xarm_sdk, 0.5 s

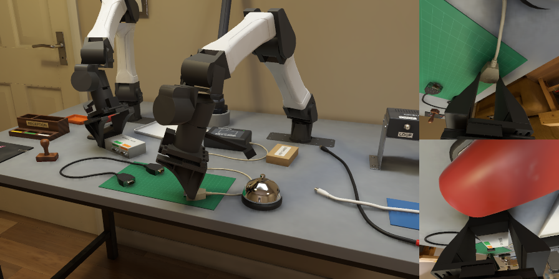R 304 -222 14, 11 36 -93, -94 33 1, 60. L 504 136 19, 13 -30 -95, 92 39 0, 32. Camera 1116 413 384, -87 -34 -35, -36 93 0
right.set_servo_cartesian([303.7, -222.4, 14.0, 179.2, 21.9, -109.5])
right.set_gripper_position(679)
left.set_servo_cartesian([503.9, 136.4, 19.4, 179.8, 19.0, 112.7])
left.set_gripper_position(360)

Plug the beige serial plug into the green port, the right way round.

right.set_servo_cartesian([317.6, -215.5, 50.0, 178.6, 31.6, -103.7])
right.set_gripper_position(673)
left.set_servo_cartesian([490.8, 133.3, 82.4, 176.3, 18.9, 99.7])
left.set_gripper_position(356)
